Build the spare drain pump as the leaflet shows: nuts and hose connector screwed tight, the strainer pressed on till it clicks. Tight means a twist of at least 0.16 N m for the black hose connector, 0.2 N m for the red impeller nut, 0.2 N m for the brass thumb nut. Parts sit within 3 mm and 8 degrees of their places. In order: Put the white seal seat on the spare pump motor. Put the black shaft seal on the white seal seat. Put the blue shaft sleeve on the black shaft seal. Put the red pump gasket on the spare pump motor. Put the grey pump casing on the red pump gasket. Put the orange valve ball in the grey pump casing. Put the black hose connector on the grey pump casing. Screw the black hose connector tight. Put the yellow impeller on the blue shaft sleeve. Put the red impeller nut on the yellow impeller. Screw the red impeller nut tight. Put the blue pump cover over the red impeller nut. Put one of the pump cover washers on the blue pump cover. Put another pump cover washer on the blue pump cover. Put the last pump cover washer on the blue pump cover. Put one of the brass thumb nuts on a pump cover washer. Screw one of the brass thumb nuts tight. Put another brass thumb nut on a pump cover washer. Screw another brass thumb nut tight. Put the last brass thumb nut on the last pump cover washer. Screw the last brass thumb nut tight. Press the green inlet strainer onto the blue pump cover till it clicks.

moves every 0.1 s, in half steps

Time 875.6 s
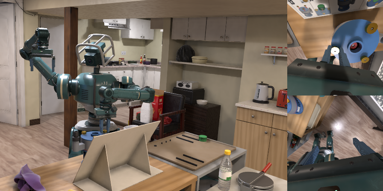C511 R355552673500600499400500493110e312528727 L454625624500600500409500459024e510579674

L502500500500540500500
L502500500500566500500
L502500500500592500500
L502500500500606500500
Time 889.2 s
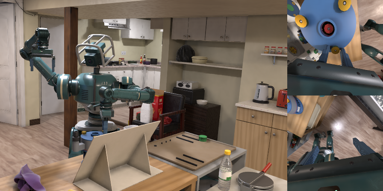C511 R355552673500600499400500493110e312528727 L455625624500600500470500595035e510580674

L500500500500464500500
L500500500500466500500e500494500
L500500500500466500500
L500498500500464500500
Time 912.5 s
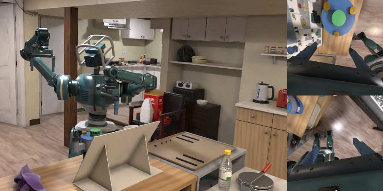C511 R355552673500600499400500493110e313529727 L460597629501600500435501576110e512561679

done
